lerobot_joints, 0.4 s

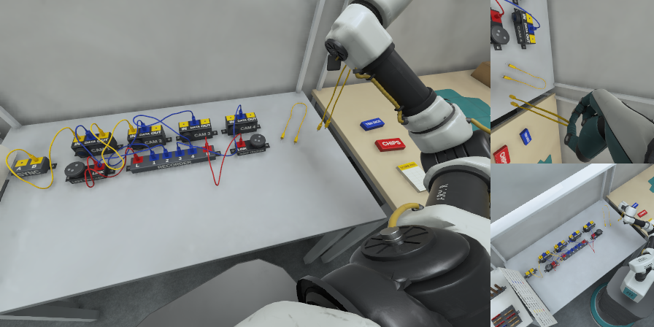R joints 28 71 124 39 -104 -5, 419 -527 1141, -6 -70 -72, 99 7 -15, 0, tips 18 39 107, 19 51 108, 7 45 63, -10 43 56, -22 42 51. Torso joints 311. Base. Head -29 50. Camera 88 -42 1403, 52 -31 -80, -48 -88 3
{"j1.pos": 28.4, "j2.pos": 70.5, "j3.pos": 123.7, "j4.pos": 39.0, "j5.pos": -104.0, "j6.pos": -5.3, "grip.pos": 0, "thumb_x.pos": 17.8, "thumb_y.pos": 38.6, "thumb_z.pos": 107.1, "index_x.pos": 19.4, "index_y.pos": 51.2, "index_z.pos": 108.0, "middle_x.pos": 6.6, "middle_y.pos": 44.7, "middle_z.pos": 63.0, "ring_x.pos": -10.0, "ring_y.pos": 43.3, "ring_z.pos": 55.6, "little_x.pos": -21.7, "little_y.pos": 41.7, "little_z.pos": 50.9, "t1.pos": 311.1, "forward.pos": 0.0, "left.pos": 0.0, "turn_left.pos": 0.0, "pan.pos": -28.6, "tilt.pos": 49.7}

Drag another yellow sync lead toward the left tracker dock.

{"j1.pos": 44.2, "j2.pos": 66.8, "j3.pos": 128.1, "j4.pos": 58.6, "j5.pos": -107.1, "j6.pos": -16.0, "grip.pos": 0, "thumb_x.pos": 19.8, "thumb_y.pos": 56.7, "thumb_z.pos": 94.8, "index_x.pos": 22.3, "index_y.pos": 35.9, "index_z.pos": 96.6, "middle_x.pos": 6.6, "middle_y.pos": 44.8, "middle_z.pos": 63.0, "ring_x.pos": -10.1, "ring_y.pos": 43.6, "ring_z.pos": 55.4, "little_x.pos": -21.1, "little_y.pos": 41.2, "little_z.pos": 51.4, "t1.pos": 310.9, "forward.pos": -0.1, "left.pos": -0.1, "turn_left.pos": 0.0, "pan.pos": -28.6, "tilt.pos": 49.7}
